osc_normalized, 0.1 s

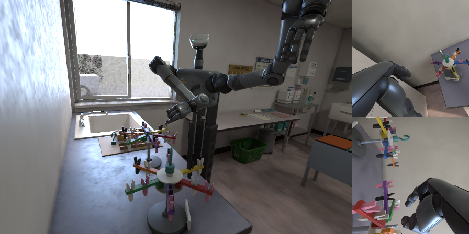R 478 135 262, 50 -61 -62, 87 36 34, 10, tips 17 28 123, 25 65 125, 6 44 75, -13 40 67. L 440 606 580, 0 0 -100, -100 0 0, 96, tips 17 13 122, 29 -106 123, 6 -107 125, -18 -107 121. Base. Camera 1104 707 535, -74 -62 -28, -65 75 6

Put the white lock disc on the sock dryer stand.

[0.000, 0.000, 0.000, 0.000, 0.000, 0.000, 0.79, 0.000, 0.000, 0.000, 0.000, 0.000, 0.000, 0.000, 0.000, 0.000, 0.000, 0.000, 0.000, 0.000, 0.000, 0.000, 0.000, 0.000, 0.000, -1.00, 0.000, 0.000, 0.000, 0.000, 0.000, 0.000, 0.000, 0.000, 0.000, 0.000, 0.000, 0.000, -0.007, 0.000, -0.010]
